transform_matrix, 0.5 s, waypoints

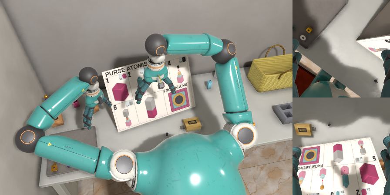R 302 42 343, 0 0 -100, 0 100 0, 126, tips 0 -75 146, 12 74 147, -12 74 147. L 404 281 183, 0 0 -100, 62 -78 0, 126, tips 0 75 145, 12 -74 147, -12 -74 147. Base. Camera -320 240 1034, 66 -17 -73, -27 -96 -3
right matrix: -1.000 0.000 0.000 0.302 0.000 1.000 -0.001 0.042 0.000 -0.001 -1.000 0.343; gripper: 0.126; thumb: 0.000 -0.075 0.146; index: 0.012 0.074 0.147; middle: -0.012 0.074 0.147
left matrix: 0.782 0.623 -0.002 0.404 0.623 -0.782 0.000 0.281 -0.002 -0.001 -1.000 0.183; gripper: 0.126; thumb: 0.000 0.075 0.145; index: 0.012 -0.074 0.147; middle: -0.012 -0.074 0.147
base: 0.000 0.000 0.000

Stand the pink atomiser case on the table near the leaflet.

right matrix: -1.000 0.000 0.001 0.301 0.000 1.000 0.001 0.041 -0.001 0.001 -1.000 0.343
left matrix: 0.783 0.623 -0.002 0.404 0.623 -0.783 0.001 0.280 0.000 -0.002 -1.000 0.184
base: 0.003 0.006 0.005
